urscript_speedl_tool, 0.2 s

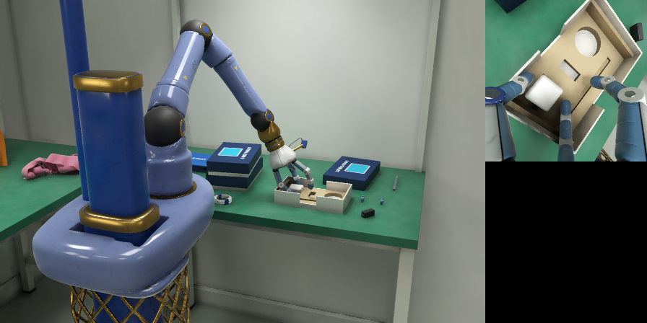R 171 625 1551, 45 88 -13, -15 -6 -99, 72, tips 0 -64 145, 44 25 146, -16 8 148. Base. Camera 1463, 0 32 95, 100 1 0

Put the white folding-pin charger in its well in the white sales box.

speedl(in_tool([0.000, 0.000, 0.000, 0.00, 0.00, 0.00]), a=5)
rq_move(122)
set_thumb([0.000, 0.049, 0.012])
set_index([0.000, 0.000, 0.000])
set_middle([-0.009, 0.010, 0.007])
set_base([0.000, 0.000, 0.00])
